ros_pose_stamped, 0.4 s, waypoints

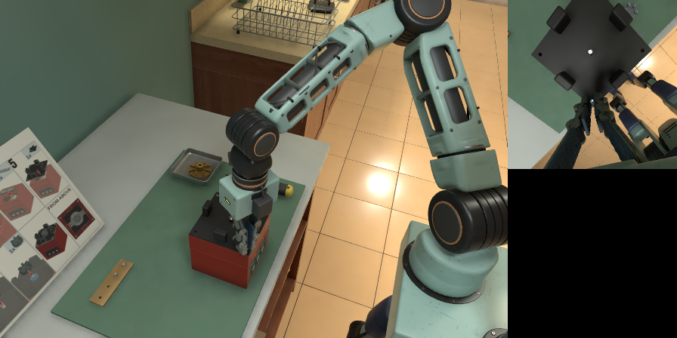R 405 66 163, 0 1 -100, -53 -85 -1, 7. Base. Camera 223 575 855, 24 -70 -67, -93 -36 5
pose: {position: {x: 0.4054, y: 0.0657, z: 0.1629}, orientation: {x: -0.961, y: 0.275, z: 0.001, w: 0.004}}
gripper: {position: 0.0073}
base: {forward: 0.0000, left: 0.0000, turn_left: 0.000}

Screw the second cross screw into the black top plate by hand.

pose: {position: {x: 0.4053, y: 0.0660, z: 0.1632}, orientation: {x: -0.728, y: 0.686, z: 0.000, w: 0.001}}
gripper: {position: 0.0000}
base: {forward: 0.0006, left: 0.0004, turn_left: 0.001}
